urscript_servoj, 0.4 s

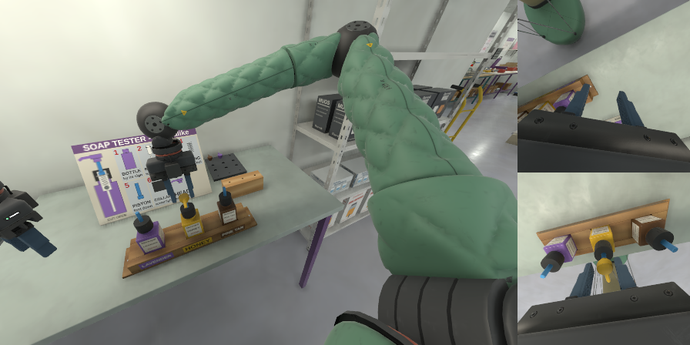R joints 120 29 -111 120 -60 74 80, 570 -2 196, -18 0 -98, 1 -100 0, 38. L joints 102 68 -88 137 -77 96 -149, 519 284 212, 0 0 -100, 61 79 -1, 51. Torso joints 623. Base. Camera 141 -36 540, 73 -36 -58, -44 -90 1
servoj([2.0860, 0.5102, -1.9441, 2.0948, -1.0494, 1.2970, 1.3888]) # right
rq_move(167) # right
servoj([1.7815, 1.1930, -1.5272, 2.3839, -1.3455, 1.6759, -2.5973]) # left
rq_move(138) # left
set_torso([0.623])
set_base([0.000, 0.000, 0.0000])

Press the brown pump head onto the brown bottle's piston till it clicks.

servoj([2.0896, 0.5697, -1.8880, 2.0397, -1.0515, 1.3996, 1.0672]) # right
servoj([1.7804, 1.1912, -1.5282, 2.3839, -1.3471, 1.6752, -2.5959]) # left
set_base([0.000, 0.000, 0.0001])
